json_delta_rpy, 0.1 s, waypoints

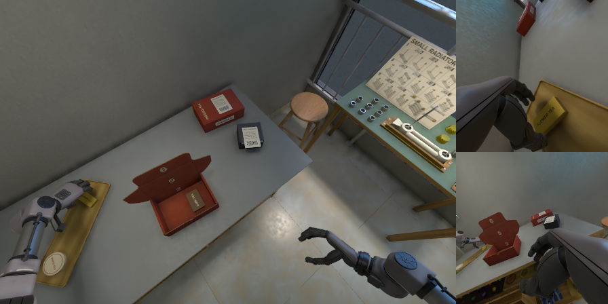R 234 -253 192, -15 85 -50, 99 17 0, 45, tips 15 17 124, 23 77 125, 5 76 125, -13 77 121, -35 78 110. L 440 632 55, 19 32 -93, -87 50 0, 66, tips 15 -6 124, 24 -88 125, 5 -88 126, -14 -87 121, -37 -87 110. Base. Head 0 63. Camera 223 0 905, 45 0 -89, 0 -100 0

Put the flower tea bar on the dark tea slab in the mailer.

{"right": {"rotation": {"roll": 0.3, "pitch": 0.1, "yaw": 0.4}, "grip": 0.48, "thumb": {"thumb_x": 0.1, "thumb_y": 0.1, "thumb_z": 0.0}, "index": {"index_x": 0.0, "index_y": 0.6, "index_z": 0.1}, "middle": {"middle_x": 0.0, "middle_y": -0.3, "middle_z": -0.2}, "ring": {"ring_x": 0.2, "ring_y": 0.0, "ring_z": 0.0}, "little": {"little_x": 0.4, "little_y": 0.2, "little_z": 0.0}}, "left": {"position": {"x": -1.9, "y": 3.3, "z": -32.5}, "grip": 0.53, "thumb": {"thumb_x": 0.1, "thumb_y": -7.6, "thumb_z": 0.0}, "index": {"index_x": -0.4, "index_y": 8.9, "index_z": 0.0}, "middle": {"middle_x": 0.0, "middle_y": 8.9, "middle_z": 0.0}, "ring": {"ring_x": 0.4, "ring_y": 8.9, "ring_z": 0.0}, "little": {"little_x": 1.8, "little_y": 6.8, "little_z": 0.2}}, "base": {"forward": 0.2, "left": 0.0, "turn_left": 0.0}, "head": {"pan": 0.5, "tilt": 0.0}}
